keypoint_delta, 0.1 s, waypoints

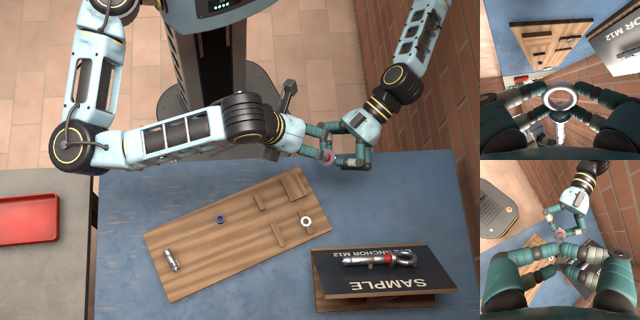R 124 964 379, 53 83 16, 80 -43 -42, 0, tips 19 -8 106, 19 7 106, -19 13 109, -19 -13 109. L 188 1093 380, -65 44 -62, 58 -24 -78, 33, tips 19 24 109, 19 -24 110, -19 -21 110, -19 21 109. Base. Camera 1228, 0 94 33, 100 0 0

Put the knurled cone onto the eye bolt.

R502508504501500498508495494t500500500i500501500m500496497r500506496 L500500500490503513509494487t500488494i501518489m501512494r501485487 B500499501
